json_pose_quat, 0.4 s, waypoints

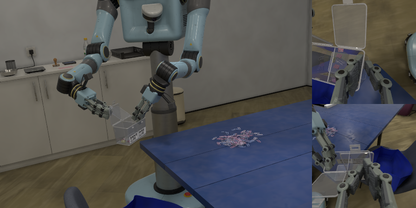R 608 13 159, 16 87 -46, 98 -19 -1, 0. L 511 82 102, 17 -56 -81, -97 4 -24, 2. Camera 1722 669 548, -89 -37 -28, -36 93 -9
{"right": {"position": [0.608, 0.013, 0.159], "rotation": [0.334, -0.661, -0.543, -0.397], "gripper": 0.000}, "left": {"position": [0.511, 0.082, 0.102], "rotation": [0.126, 0.633, -0.711, 0.279], "gripper": 0.002}}

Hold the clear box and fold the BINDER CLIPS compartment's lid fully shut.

{"right": {"position": [0.607, 0.071, 0.161], "rotation": [0.340, -0.655, -0.540, -0.405]}, "left": {"position": [0.511, 0.082, 0.103], "rotation": [0.126, 0.633, -0.711, 0.280], "gripper": 0.000}}
